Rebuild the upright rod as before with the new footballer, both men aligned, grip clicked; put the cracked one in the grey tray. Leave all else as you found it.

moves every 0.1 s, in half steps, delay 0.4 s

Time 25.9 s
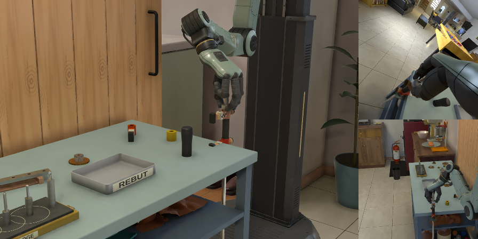C516 R536591614500600500564500423021t519533649i531573650m508574650r486548579e556557704

R502498499r500500497
R500488500i499495498r500501497
R500476500500504500500t501511497r500501497
R500460500500508500500
R500448500500510500500r500501497
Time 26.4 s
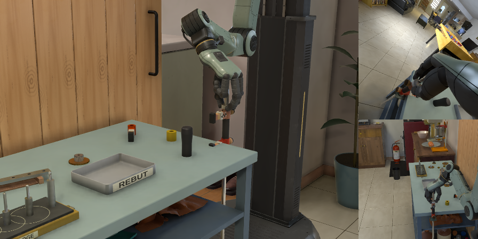C516 R536591614500600500564500423019t519535649i531572650m509573650r486548574e556557704

R500440500500512500500
R500438500500512500500
R500440500500512500500t501512497m499493497r500501498
R498442501500514500500t502514497i499494499m499492497
R485444500502514499500t502515496i499493498r500501499
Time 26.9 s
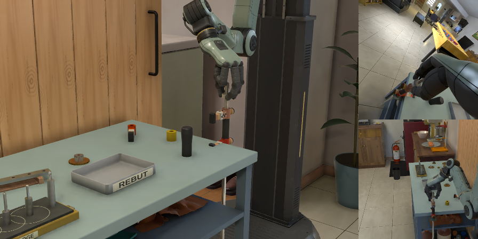C516 R536581614500600500559500419019t519534649i531572650m509573650r486550570e556556704

R468454498502514499500t502516496
R446496500m500491496
R432536499500504500500
R425556499
R423560499
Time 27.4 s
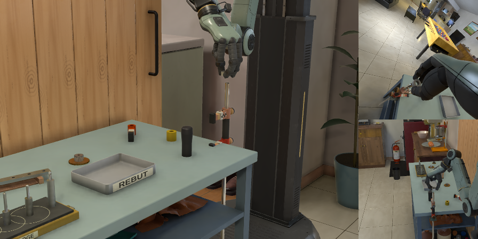C516 R534565614500600500548500412019t520535649i531572650m508573650r486551568e553555700

R423560499
R425560499
R429562498499498502500
R435568498499494502500
R446572500501488502500
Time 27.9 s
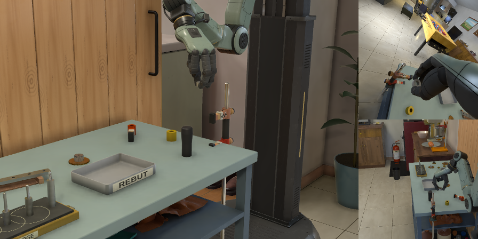C516 R515576614501600500545500411018t520535649i531572650m509573650r486551568e547553699

R461576500501482502500
R475574498499478502500
R489568499498476501500
R496548501498482501500
R498528501501490502500
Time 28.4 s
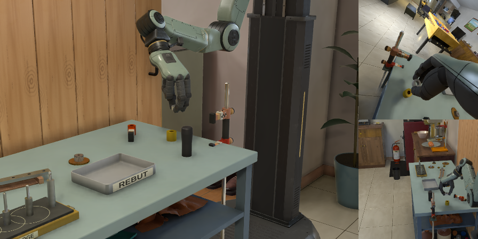C516 R498594613501600501551500414018t520535649i531572650m509573650r486551568e539550696

R500518500501496502500
R502512499
R502506501
hold
R500502500
